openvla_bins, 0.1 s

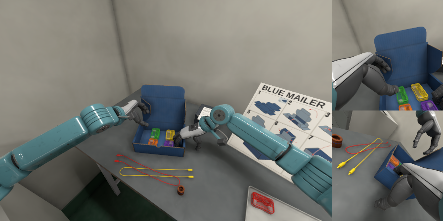R 94 162 593, 1 78 63, -98 -11 15, 72, tips 15 3 124, 21 89 126, 4 90 125. L -86 29 568, 54 48 69, 9 78 -61, 51, tips 15 -13 124, 21 -76 125, 4 -81 125. Base. Head 0 38. Camera 1312, 0 -78 -62

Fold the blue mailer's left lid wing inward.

128 128 128 128 128 128 213 128 128 128 128 128 128 128 128 128 130 126 131 128 130 129 138 128 128 128 128 128 128 128 128 128 128 128 128 128 128
